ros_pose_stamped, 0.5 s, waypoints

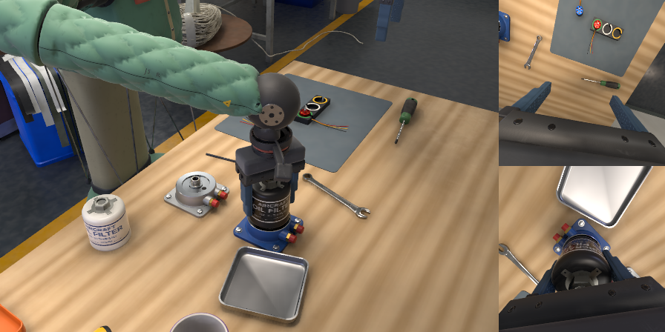R 801 -530 69, 0 0 -100, -62 -78 0, 75. L 886 -151 289, 0 0 -100, 0 100 0, 110. Camera 1060 -1095 624, -37 70 -61, 89 46 -1
right_pose: {position: {x: 0.8010, y: -0.5300, z: 0.0691}, orientation: {x: -0.944, y: 0.330, z: 0.001, w: 0.000}}
right_gripper: {position: 0.0745}
left_pose: {position: {x: 0.8864, y: -0.1507, z: 0.2887}, orientation: {x: 0.000, y: -1.000, z: -0.001, w: 0.001}}
left_gripper: {position: 0.1100}

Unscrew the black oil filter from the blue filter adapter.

right_pose: {position: {x: 0.8001, y: -0.5306, z: 0.0688}, orientation: {x: -0.912, y: 0.410, z: -0.001, w: -0.002}}
right_gripper: {position: 0.0905}
left_pose: {position: {x: 0.8862, y: -0.1510, z: 0.2889}, orientation: {x: 0.000, y: -1.000, z: -0.001, w: 0.001}}
